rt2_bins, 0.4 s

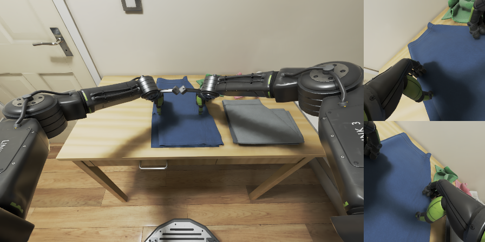R 639 -85 832, -1 1 -100, 100 2 -1, 56, tips 15 11 124, 21 82 125, 4 83 125, -12 83 122, -28 85 109. L 637 107 831, 0 0 -100, -100 -1 0, 56, tips 15 -11 124, 21 -82 125, 4 -82 125, -12 -82 122, -27 -85 109. Base. Head 0 49. Camera 103 0 1344, 66 0 -75, 0 -100 0

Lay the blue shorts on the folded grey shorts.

0 128 127 127 128 128 128 106 128 128 128 128 128 128 128 128 128 128 128 128 128 128 128 128 127 129 128 128 128 106 128 128 128 128 128 128 128 128 128 128 128 128 128 128 128 128 128 128 128 128
